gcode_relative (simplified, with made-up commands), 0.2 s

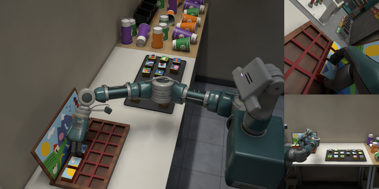R 686 21 63, 9 7 -99, -1 100 7, 42, tips 15 18 124, 24 75 125, 6 74 125, -10 42 56, -22 42 51. Base. Camera 248 700 1032, 19 -73 -66, -97 -25 0

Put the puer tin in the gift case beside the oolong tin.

G91 G1 X2.4 Y0.7 Z-5.0 A-0.1 B2.1 C0.0 S26.9
